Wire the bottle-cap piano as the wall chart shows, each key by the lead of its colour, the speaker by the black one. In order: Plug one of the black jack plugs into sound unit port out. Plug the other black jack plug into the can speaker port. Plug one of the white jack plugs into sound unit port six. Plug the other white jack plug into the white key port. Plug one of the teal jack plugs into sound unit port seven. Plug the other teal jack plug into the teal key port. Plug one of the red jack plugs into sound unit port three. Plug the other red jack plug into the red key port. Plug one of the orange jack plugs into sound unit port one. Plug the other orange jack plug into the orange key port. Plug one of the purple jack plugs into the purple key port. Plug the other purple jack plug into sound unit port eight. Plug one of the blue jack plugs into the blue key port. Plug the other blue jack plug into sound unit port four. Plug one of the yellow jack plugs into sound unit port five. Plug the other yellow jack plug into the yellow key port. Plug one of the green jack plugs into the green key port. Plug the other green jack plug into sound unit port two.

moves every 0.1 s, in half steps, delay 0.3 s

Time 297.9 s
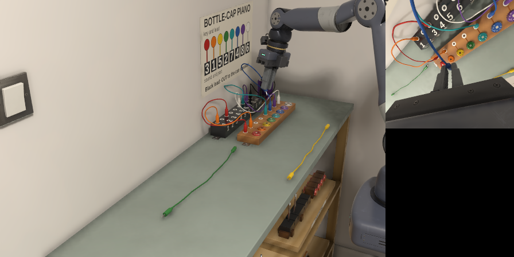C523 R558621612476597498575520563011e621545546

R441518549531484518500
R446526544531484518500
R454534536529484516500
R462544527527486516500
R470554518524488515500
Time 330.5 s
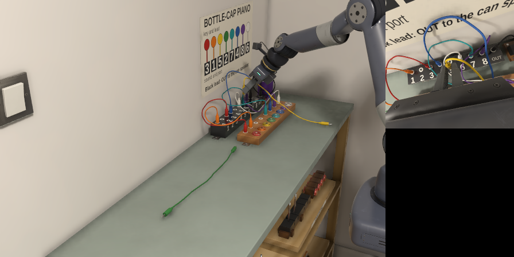C523 R544633637445577532550499587011e619549554

R476516507
R485504505
R496500501
hold
hold
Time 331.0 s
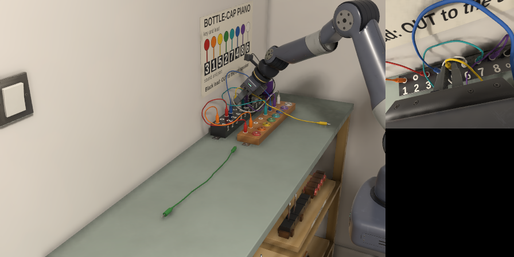C523 R537642639444576533550499587011e613555560

R502502498
R502506500
R502512500
R502514498
R500514498
R500512498
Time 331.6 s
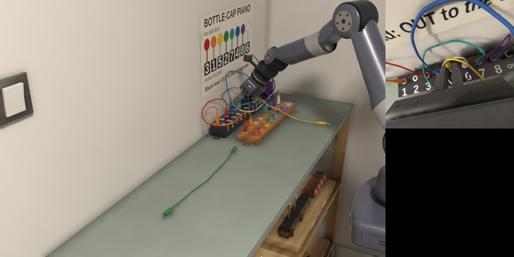C523 R537643639444576533550499587011e612555561

hold
hold
hold
R500514498
R500520498
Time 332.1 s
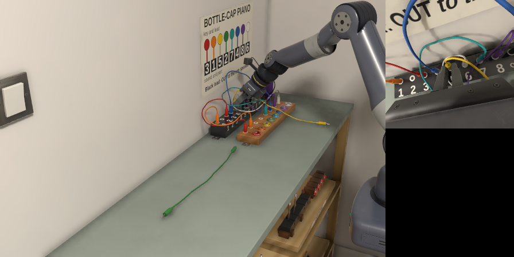C523 R537645639444576533550499587011e612556561

R500524498
R502530498
R502528498
hold
R502508498
